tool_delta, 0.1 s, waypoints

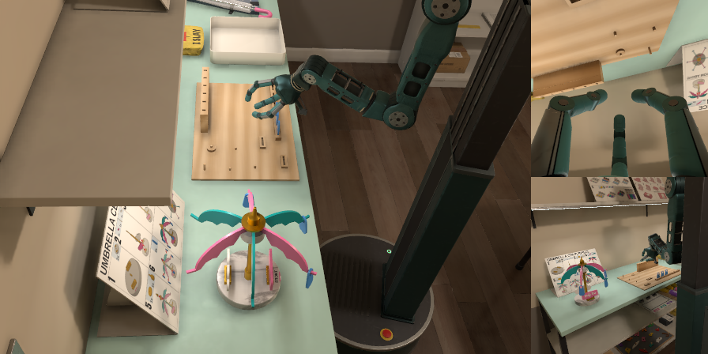R 40 999 1255, -80 60 -2, -39 -55 -74, 42, tips 0 -29 153, 25 14 152, -25 14 152. Base. Camera 1183, 5 72 69, 100 -7 0

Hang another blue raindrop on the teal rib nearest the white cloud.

R472413490530526448499t500501500i501500500m500500500 B500500500
